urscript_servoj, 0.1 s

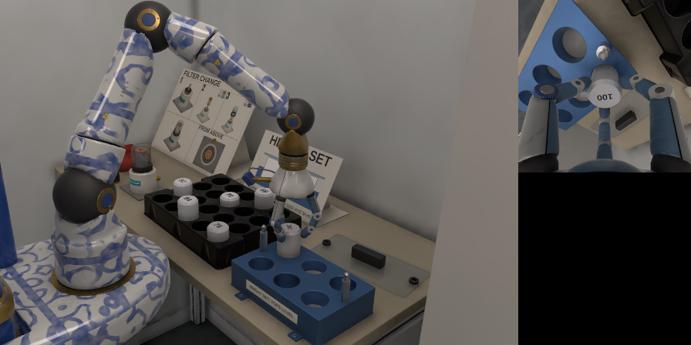R joints -20 29 -59 113 30 55 -66, 419 -185 113, -1 0 -100, 98 21 -1, 44, tips 0 -29 146, 26 15 146, -26 15 146. Torso joints 531. Base. Camera -319 -881 673, 63 68 -39, 74 -68 2
servoj([-0.3478, 0.5093, -1.0219, 1.9766, 0.5229, 0.9624, -1.1488])
rq_move(176)
set_thumb([0.000, -0.029, 0.146])
set_index([0.026, 0.015, 0.146])
set_middle([-0.026, 0.015, 0.146])
set_torso([0.531])
set_base([0.000, 0.000, 0.0000])

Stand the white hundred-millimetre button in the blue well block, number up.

servoj([-0.3322, 0.5262, -1.0030, 1.9970, 0.5515, 0.9266, -1.1727])
rq_move(203)
set_thumb([0.000, -0.018, 0.142])
set_index([0.011, 0.006, 0.140])
set_middle([-0.010, 0.008, 0.140])
